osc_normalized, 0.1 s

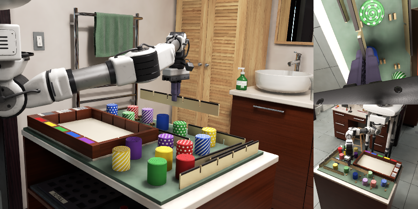R 873 -15 160, 1 -1 -100, -100 0 -1, 3. Base. Camera -63 -834 405, 70 69 -22, 71 -71 3

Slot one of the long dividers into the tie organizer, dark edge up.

[-0.113, 0.099, 0.000, 0.000, 0.000, 0.000, 1.00, 0.000, 0.000, 0.000]
